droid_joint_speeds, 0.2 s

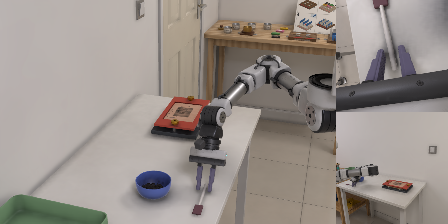R joints 59 95 -99 135 96 -55 -22, 573 144 15, -2 45 -89, 100 7 1, 25. Torso joints 573. Base. Camera 276 1359 825, 30 -86 -41, -95 -33 0

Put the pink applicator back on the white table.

[0.00, 0.00, 0.00, 0.00, 0.00, 0.00, 0.00, 0.77, 0.000, 0.000, 0.000, 0.00]
